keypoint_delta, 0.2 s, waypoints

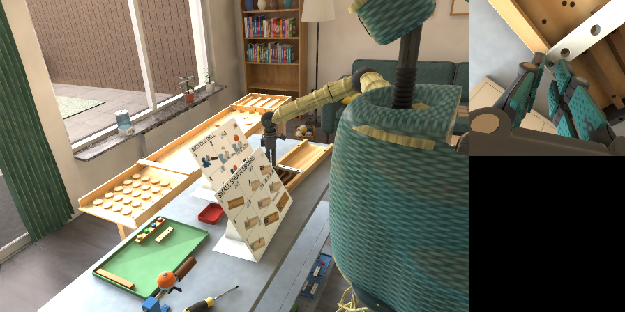R 123 864 1651, 0 100 0, -3 0 -100, 17. Base. Camera 928, -4 44 90, 100 8 0

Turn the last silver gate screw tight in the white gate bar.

R500492500 B500500500
